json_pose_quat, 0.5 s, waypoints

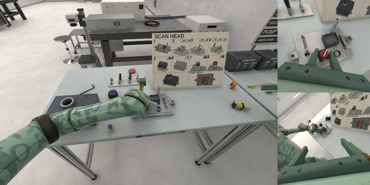R 491 -445 183, 22 93 -30, 87 -32 -36, 110. L 524 -12 40, 61 -22 -76, -34 -94 0, 35. Base. Camera 172 5 459, 72 5 -69, 7 -100 0
{"right": {"position": [0.491, -0.445, 0.183], "rotation": [0.450, -0.717, -0.369, -0.384], "gripper": 0.110}, "left": {"position": [0.524, -0.012, 0.040], "rotation": [0.060, 0.924, -0.162, 0.340], "gripper": 0.035}, "base": [0.000, 0.000, 0.000]}

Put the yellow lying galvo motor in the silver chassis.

{"right": {"position": [0.491, -0.445, 0.184]}, "left": {"position": [0.524, -0.012, 0.057], "rotation": [0.060, 0.925, -0.162, 0.340], "gripper": 0.038}}
